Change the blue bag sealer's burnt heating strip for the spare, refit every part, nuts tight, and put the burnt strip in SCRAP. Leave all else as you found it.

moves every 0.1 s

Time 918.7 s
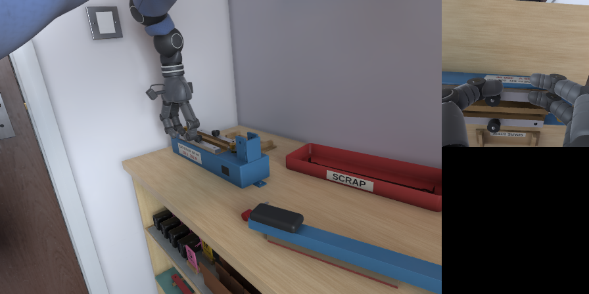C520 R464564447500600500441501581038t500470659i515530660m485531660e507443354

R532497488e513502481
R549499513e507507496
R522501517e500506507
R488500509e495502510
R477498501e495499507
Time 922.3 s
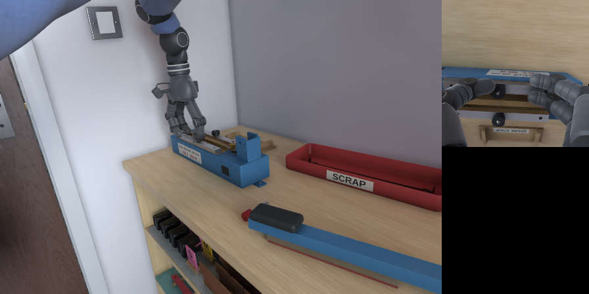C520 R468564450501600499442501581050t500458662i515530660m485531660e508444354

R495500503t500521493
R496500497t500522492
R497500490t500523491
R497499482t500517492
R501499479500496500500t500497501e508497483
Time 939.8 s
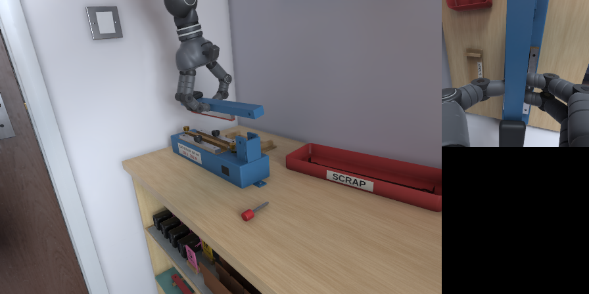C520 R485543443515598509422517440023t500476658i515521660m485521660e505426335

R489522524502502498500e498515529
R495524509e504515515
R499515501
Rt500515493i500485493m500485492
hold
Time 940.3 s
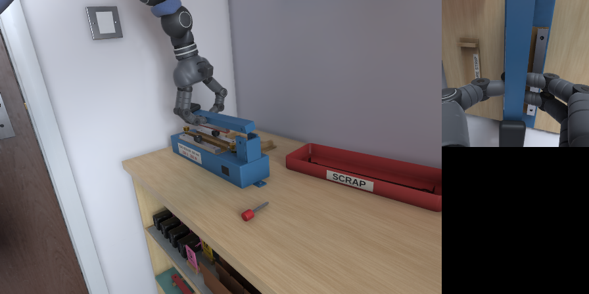C520 R483552450517598510421520442023t500476658i515521660m485521660e505431344

R498498500
R498499500
R498503499501500500500
R497507499501500501500
R496505498
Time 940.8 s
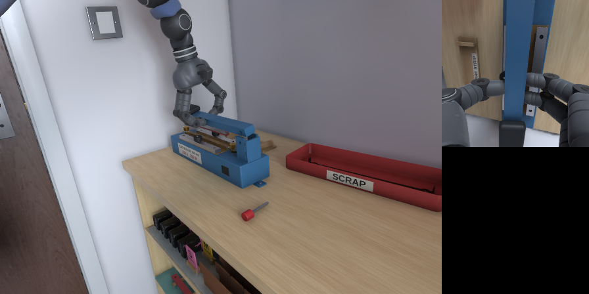C520 R482554449516598511421520442023t500476658i515521660m485521660e506433344

R496501498500500501500
R497499499497500505500
R499500500494500509500
R502503502493500511500
R501505502493500510500
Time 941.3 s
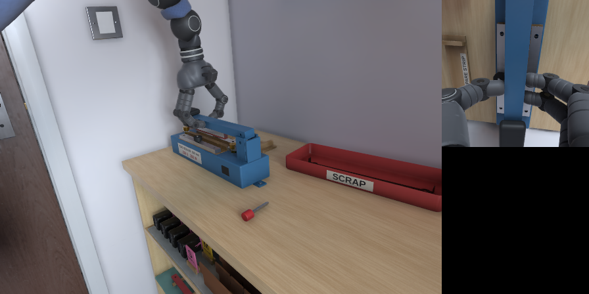C520 R482556449505600504420506441023t500476658i515521660m485521660e508437345

R500502501496500506500
hold
hold
hold
R499503501499500499500
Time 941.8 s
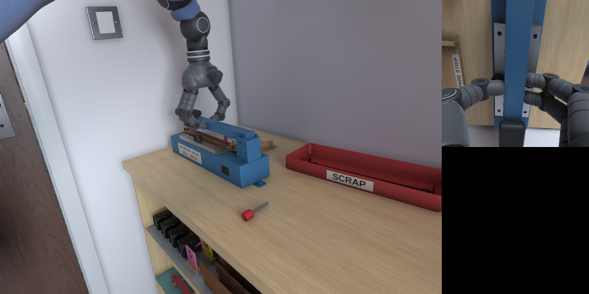C520 R482557449499600500419500441023t500476658i515521660m485521660e509439346

R499508501
R499506499499500499500
R500502497t500512495i500489494m500489494
R500499498t500504498i500496498m500496498
Rt500499500i500501500m500501500
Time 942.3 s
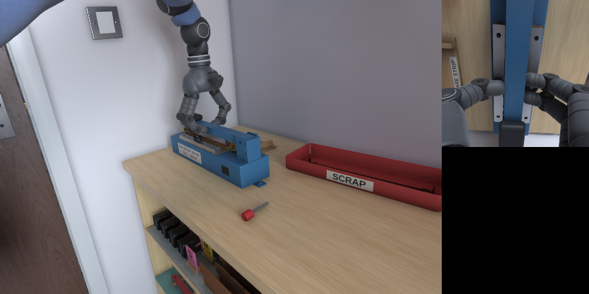C520 R482560448501600499419500441023t500475658i515521660m485521660e509440348

Rt500498500i500502500m500502500
Rt500497500i500503500m500503500
Rt500496500i500504500m500504500
Rt500492501i500508500m500508500
Rt500496500i500506500m500506500
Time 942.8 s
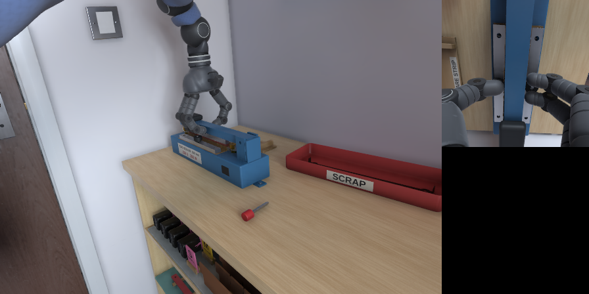C520 R482560449501600499419500441034t500470658i515527660m485527660e509440348

Rt500498500
hold
hold
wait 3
R499488500e497494498
R499478497500501500500e495488494
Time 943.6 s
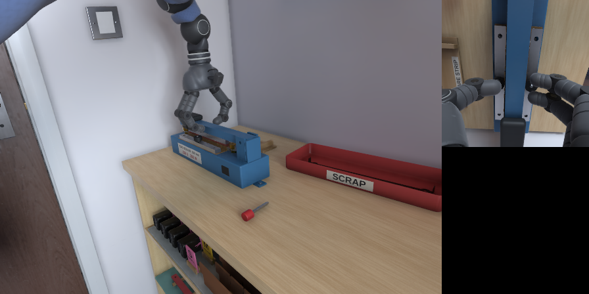C520 R483557449501600499419500441040t500468658i515531660m485531660e509439347

R501475484500506500500
R506478469500512500500t500506500i500496500m500496500
R510485456500516500500t500507500i500495500m500495500
R511493450500518500500i500495500m500495500e520500454
R510497448500519500500i500495500m500495500e519502452
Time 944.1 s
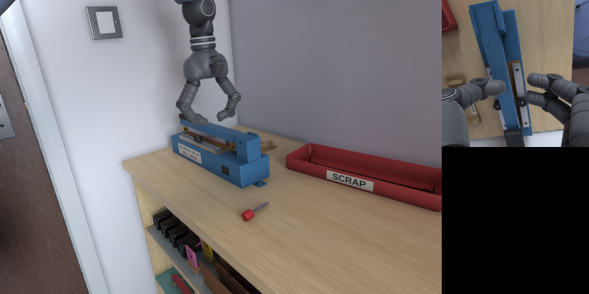C520 R488549428501600500407501464029t500474658i515526660m485526660e515435328

R509499448499519500500m500496500e518505451
R510500448499519501500t500502500e517508451
R510501448499519501500t500502499i500496499m500497499e514506450
R511503448499520500500t500501500i500499500m500499500e504494450
R510504448499520500500t500503499i500496499m500496499e501494450
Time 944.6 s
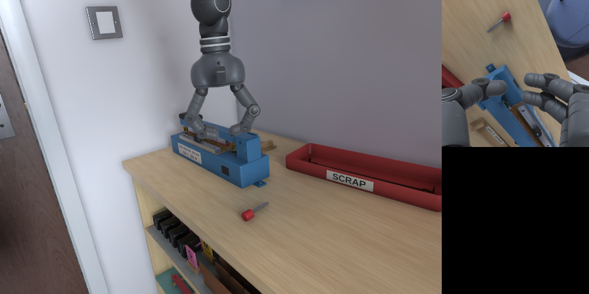C520 R496550399500600500400500501023t500476658i515522660m485522660e523435300

R509505448499519500500t500500501i500501500m500501500e506505449
R510510449499518500500e510515450
R510517452500517500500m500502501e510519453
R509524457499516500500t500499500e510521460
R506534469499512500500e512525476
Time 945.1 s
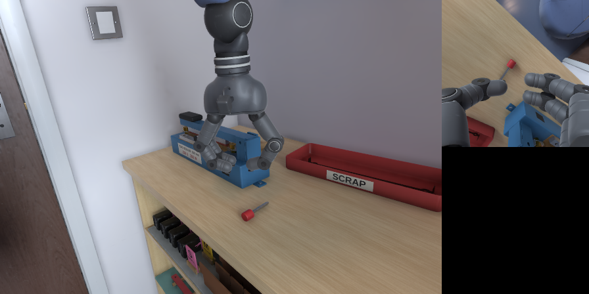C520 R502560373500600500406500533024t500476659i515522660m485523660e528442273

R502542482499507500500e515528491
R500539492e514524501
R499531497e510518505
R499516499500500499500
R499504500
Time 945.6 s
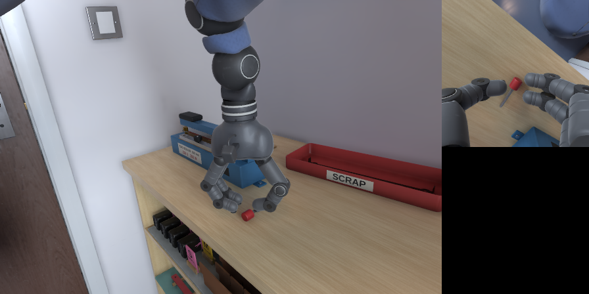C520 R503577370500600500407500537024t500476659i515522660m485523660e534452274

hold
hold
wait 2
R498509499
R497519498
R498517499
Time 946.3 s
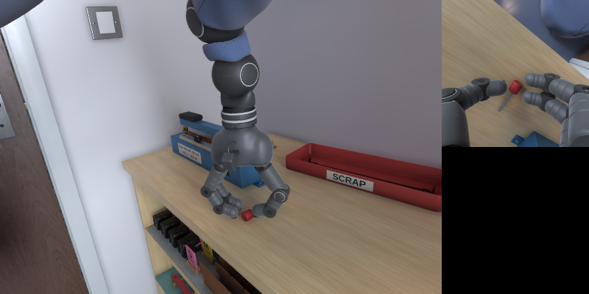C520 R503581370500600500407500537024t500476659i515522660m485523660e535455275

R499509500
R498503500
hold
hold
Rt500505500i500496500m500496500
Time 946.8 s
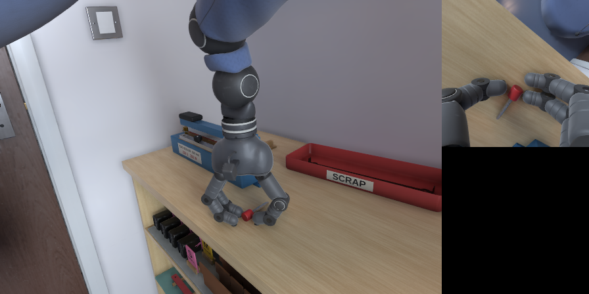C520 R503584370500600500407500537024t500476659i515522660m485523660e536456275

Ri500495500m500495500
Rt500505500m500495500
Rt500503500i500495500m500495500
Rt500503500i500495500m500495500
Rt500503500i500495500m500498500
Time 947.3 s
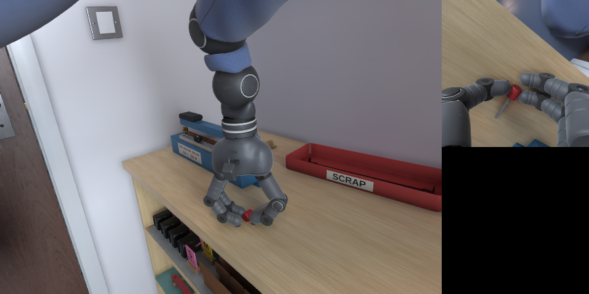C520 R503584370500600500407500537011t500482659i515515660m485516661e536456275

Rt500498500i500495500m500500499
Ri500495500
Ri500495500
Rt500501500i500498500
Rt500507497i500497498m500496498
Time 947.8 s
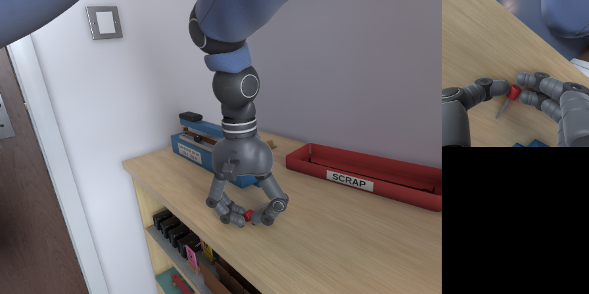C520 R503584370500600500407500537010t500481659i515509660m485517660e536456275

Rt500512494i500494496m500491496
R499498500t500515492i500491494m500488494
R499495500t500512493m500487494
R499492500t500511495i500495498m500485494
R499490500m500484493
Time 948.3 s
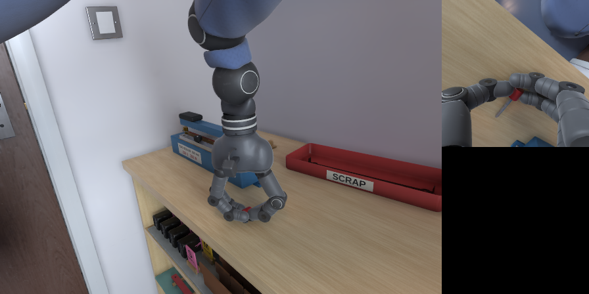C520 R503582369500600500407500537000t500486657i515501655m485517660e536456275

R499488500t500511494i500497499e497494495
R499485500t500512494i500497499m500483492e496492495
R498484501e496493494
R498489501
R499495500i500496498m500481491
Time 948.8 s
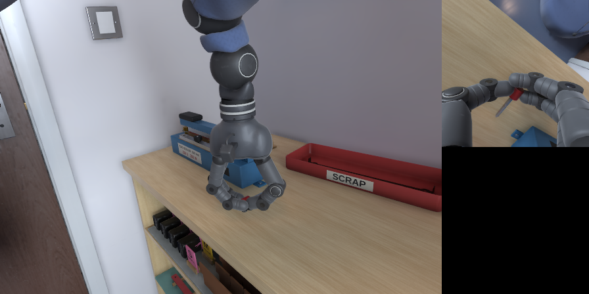C520 R503576369500600500407500537000t500487658i515500656m485517661e534452273

hold
hold
R494491511
R488482523
R484475533e494483529
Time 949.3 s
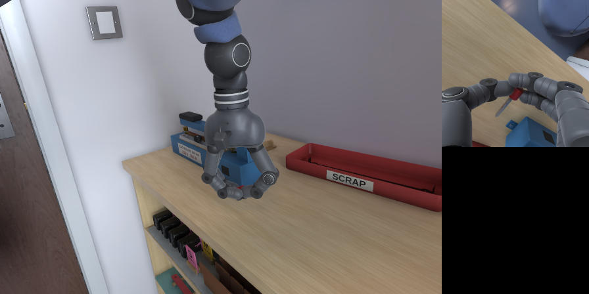C520 R500571376500600500407500537000t500487658i515499656m485517661e533449278

R481472538e492480533
R480471541e490480535
R481473540501501499500e490483534
R484484532e493491529
R487495523e497498522
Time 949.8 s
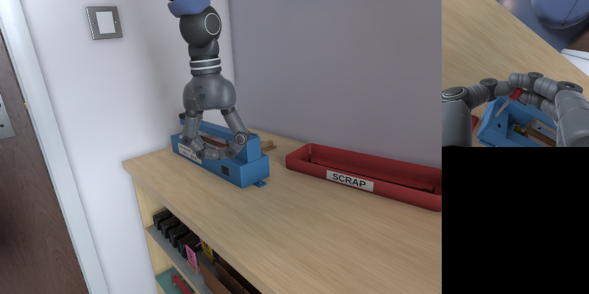C520 R489560395501600500407501537000t500487658i515499656m485517661e526439297

R494500512
R498499504i500497498m500481489
hold
hold
R500499503
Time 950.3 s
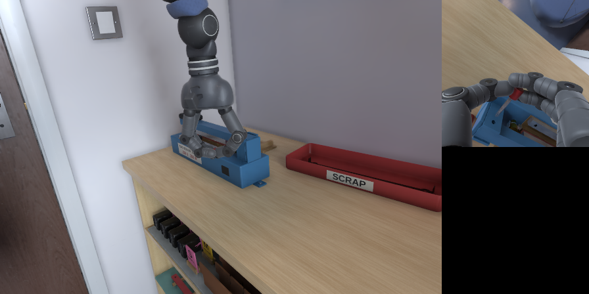C520 R489560397501600501407501537000t500487658i515499656m485517661e526439300

R502498506501500499500
R504498506
R504499504
R504499504
R505499504
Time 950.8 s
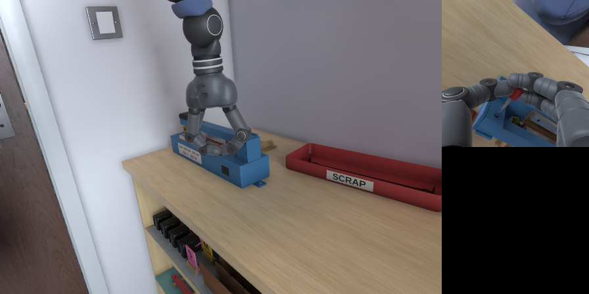C520 R491560400502600501407501537000t500487658i515499656m485517661e526439301

R503499503
hold
Rt500511494
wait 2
R503499503
R508499507m500480488
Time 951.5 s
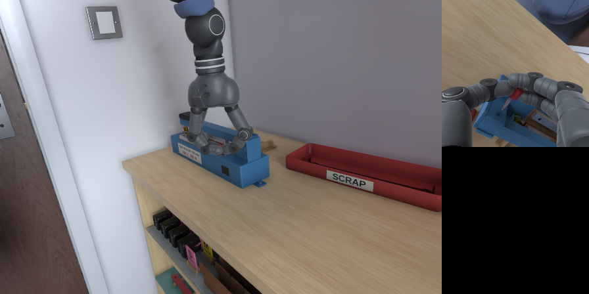C520 R493560401502600501407501537000t500487658i515499656m485517661e526440302

R511499508
R511499508
R510498508e500500504
R510498508e499500504
R506498505
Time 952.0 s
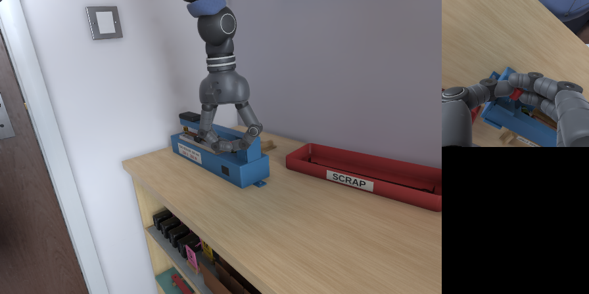C520 R498560405502600501407501537000t500487658i515499656m485517661e526440304

R502499502
hold
hold
Rt500505498i500498499m500489495
Rt500501500i500499500m500499500
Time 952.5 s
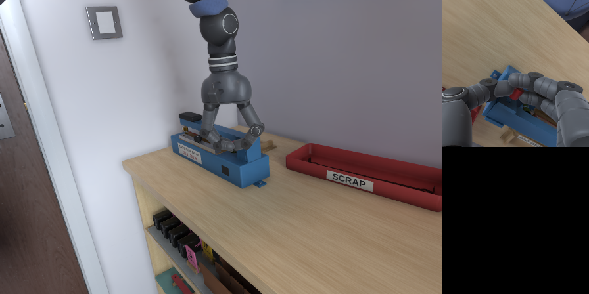C520 R499560406502600501407501537000t500487658i515500656m485517661e526440304

Rt500499500i500502500m500501500
Rt500497500i500503500m500502500
Rt500496499i500505500m500503499
Rt500492500i500513502m500507499
Rt500490500i500518503m500509499
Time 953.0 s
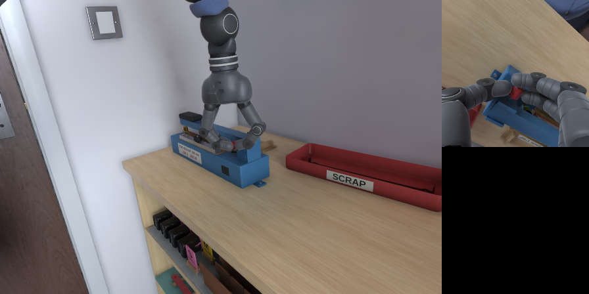C520 R499560406502600501407501537009t500482658i515505656m485522661e526440304

Rt500494500i500516503m500505499
Rt500498500i500510502m500499499
Ri500505501m500496499
R497498499m500496500
R494499497
